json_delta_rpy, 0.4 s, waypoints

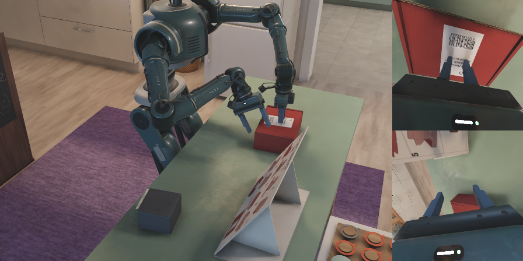R 472 -232 952, 51 -4 -86, -86 -7 -51, 70. L 507 -12 878, 5 0 -100, -8 100 0, 26. Base. Camera 842 -1604 1812, -35 77 -53, 91 42 0

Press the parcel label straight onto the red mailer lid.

{"right": {"position": {"x": 0.8, "y": -2.5, "z": 1.0}, "rotation": {"roll": 0.1, "pitch": 0.2, "yaw": 0.1}}, "left": {"position": {"x": -22.5, "y": -2.0, "z": -13.2}}, "base": {"forward": -0.1, "left": 0.0, "turn_left": 0.0}}
